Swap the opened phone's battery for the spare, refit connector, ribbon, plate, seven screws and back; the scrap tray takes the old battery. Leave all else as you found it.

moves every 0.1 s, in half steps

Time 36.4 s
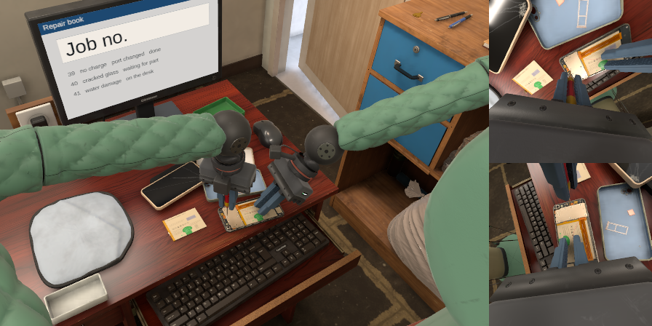C546 R514708411438574475462500592013e658605426 L496699407500600500595500469013e398608334

R500510497
hold
L500498500
hold
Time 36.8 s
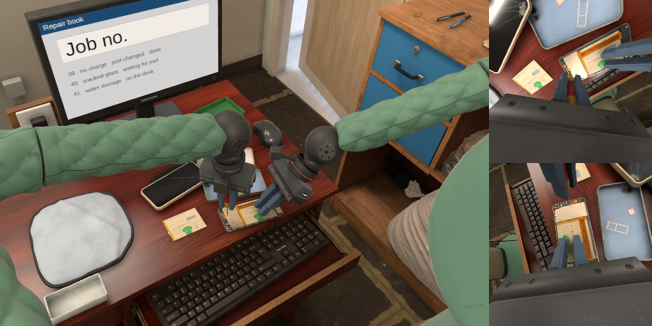C546 R514708411438574475462499592013e658606426 L496699407500600500595500469013e398608334

hold
hold
L503498500
L506500500
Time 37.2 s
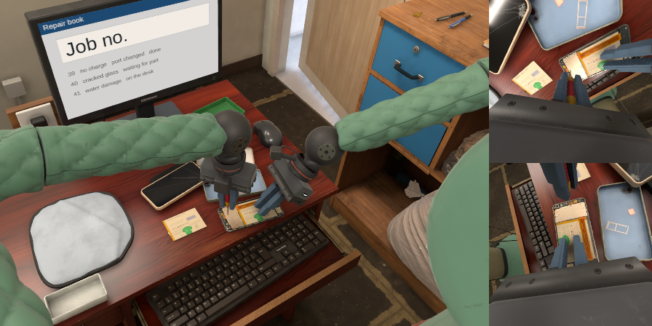C546 R514708411438574475462499592013e658606426 L496699407500600500595500469013e399608335

L506504500499502502500
L501504498
L500502497500500500500
hold
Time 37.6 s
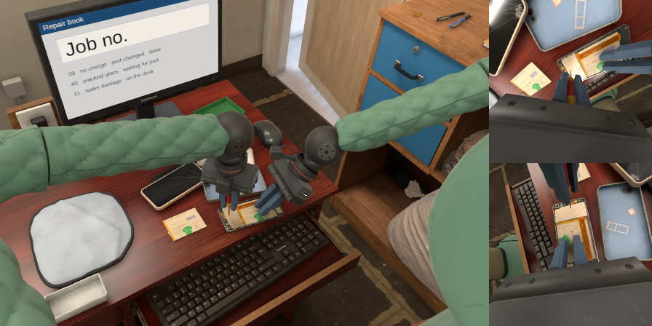C546 R514708411438574474462500592013e658606426 L497700408500600500595500468013e399609336

hold
hold
L500494497
L498490499
L496490499
